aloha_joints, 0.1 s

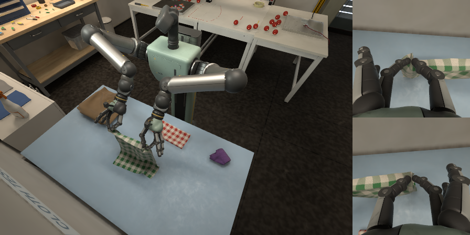R joints 129 18 -111 114 -71 -19 -86, 620 -49 1095, 76 0 -65, 1 -100 1, 1, tips 0 -9 146, 23 80 144, 0 9 148, -23 80 144. L joints 133 39 -117 123 -67 -21 -99, 618 174 1095, 76 1 -65, 0 -100 -1, 0, tips 0 9 146, 23 -90 139, 0 -8 148, -23 -80 144. Torso joints 670. Base. Camera 874 486 1824, -52 -30 -80, -49 87 0
[2.318, 0.673, -2.034, 2.150, -1.165, -0.369, -1.725, 0.00, 0.000, 0.009, 0.146, 0.023, -0.090, 0.139, 0.000, -0.008, 0.148, -0.023, -0.080, 0.144, 2.255, 0.309, -1.936, 1.988, -1.247, -0.331, -1.497, 0.00, 0.000, -0.009, 0.146, 0.023, 0.080, 0.144, 0.000, 0.009, 0.148, -0.023, 0.080, 0.144, 0.670, 0.000, 0.000, 0.000]

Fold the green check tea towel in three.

[2.313, 0.678, -2.037, 2.194, -1.178, -0.359, -1.686, 0.00, 0.000, 0.000, 0.142, 0.023, -0.090, 0.139, 0.000, 0.004, 0.142, -0.023, -0.081, 0.143, 2.294, 0.292, -1.987, 2.041, -1.206, -0.304, -1.435, 0.00, 0.000, 0.001, 0.142, 0.023, 0.079, 0.144, 0.000, -0.005, 0.142, -0.023, 0.079, 0.144, 0.669, 0.000, 0.000, 0.000]
